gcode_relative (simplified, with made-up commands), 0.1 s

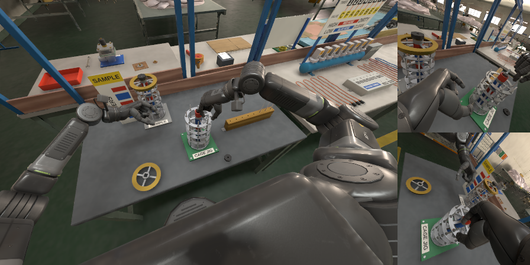R 396 -199 272, 3 4 -100, 64 77 5, 13, tips 15 28 124, 15 67 125, 6 44 70, -10 41 62, -22 39 56. L 499 15 242, -41 -71 -58, -87 50 0, 29, tips 15 -16 125, 15 -76 125, 6 -44 74, -10 -40 66, -21 -39 60. Base. Head -21 54. Camera 65 -27 685, 53 -21 -82, -36 -93 0

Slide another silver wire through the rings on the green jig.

T1 G91 G1 X2.4 Y-11.4 Z14.8 A0.0 B0.0 C-0.8 S11.4
T1 M100 (middle) 0.1 -0.9 0.8
T1 M100 (ring) 0.0 -0.2 1.0
